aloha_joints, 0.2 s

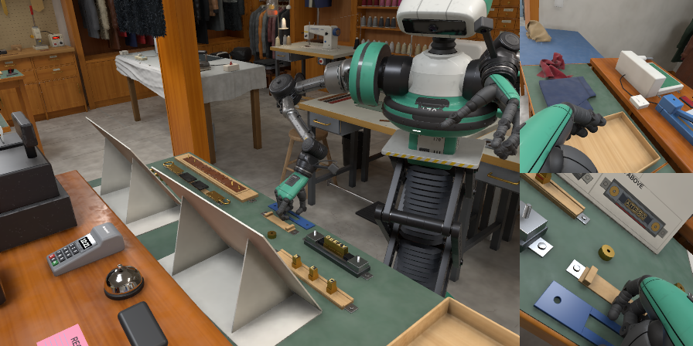R joints -9 78 -22 133 17 -66 85, 368 -313 836, 0 -1 -100, 92 -38 1, 17, tips 17 24 107, 17 69 108, 6 44 67, -10 41 59, -22 41 54. L joints 87 53 -58 126 -136 96 -49, 527 148 1226, 62 -47 -63, -58 -81 4, 96, tips 15 12 123, 21 -106 124, 4 -106 125, -13 -107 122, -28 -104 102. Torso joints 292. Camera 1339 213 1499, -76 -50 -42, -53 85 -5
[1.511, 0.920, -1.004, 2.191, -2.368, 1.670, -0.853, 1.00, 0.015, 0.012, 0.123, 0.021, -0.106, 0.124, 0.004, -0.106, 0.125, -0.013, -0.107, 0.122, -0.028, -0.104, 0.102, -0.158, 1.353, -0.376, 2.322, 0.299, -1.159, 1.477, 0.18, 0.017, 0.024, 0.107, 0.017, 0.069, 0.108, 0.006, 0.044, 0.067, -0.010, 0.041, 0.059, -0.022, 0.041, 0.054, 0.292]

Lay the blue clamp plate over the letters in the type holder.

[1.511, 0.920, -1.004, 2.191, -2.368, 1.670, -0.853, 1.00, 0.015, 0.012, 0.123, 0.021, -0.106, 0.124, 0.004, -0.106, 0.125, -0.013, -0.107, 0.122, -0.028, -0.104, 0.102, -0.158, 1.362, -0.371, 2.329, 0.307, -1.162, 1.480, 0.02, 0.018, 0.032, 0.104, 0.019, 0.059, 0.104, 0.006, 0.044, 0.066, -0.011, 0.041, 0.059, -0.021, 0.041, 0.054, 0.292]
